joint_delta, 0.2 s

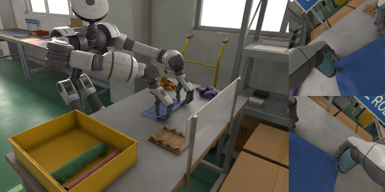R joints 129 36 -110 94 71 -62 65, 830 -108 877, -18 -1 -98, 98 0 -18, 19, tips 22 38 153, 31 78 155, 6 77 154. L joints 98 36 -65 94 51 -85 51, 828 123 877, -18 0 -98, -98 0 18, 19, tips 21 -38 153, 30 -78 155, 6 -77 155. Torso joints 381. Base. Camera 1386 -961 1465, -56 71 -42, 78 62 1

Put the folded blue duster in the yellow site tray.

R498506498516454513531513t500493500i499506500m500506501 L493506498517467520513513t500506501i500494499m500494500 B500500500
